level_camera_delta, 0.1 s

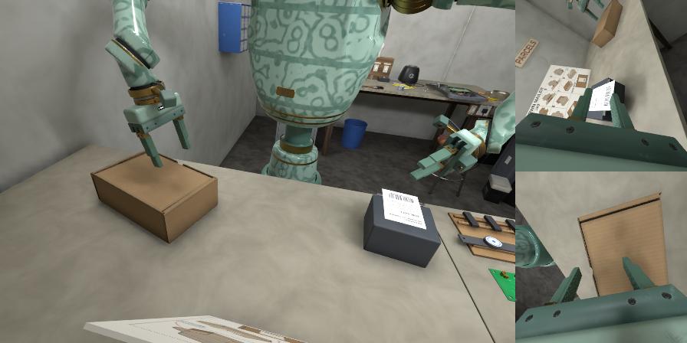R -178 286 519, 23 97 0, -52 12 -84, 75. L 396 286 505, -89 29 -36, 14 91 39, 34. Base. Camera 414, 3 53 85, 100 -6 0

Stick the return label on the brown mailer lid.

R500500500 L487520499 B500500500
